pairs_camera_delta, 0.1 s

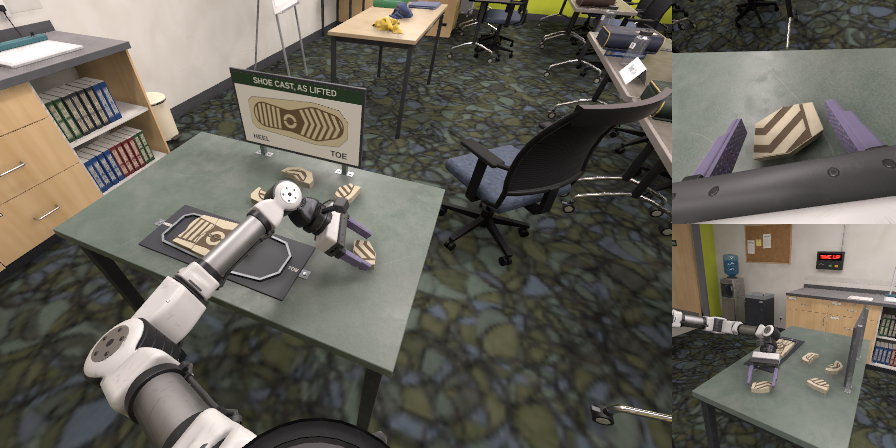R 67 57 726, 79 49 37, -10 69 -72, 88. Base. Head -9 44. Camera 579, 0 -72 -69

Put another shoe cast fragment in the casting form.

position x=+0 y=+2 z=+2 rotation rx=+0.0 ry=-0.1 rz=+0.0 | base forward=+0 left=+0 turn_left=+0.0
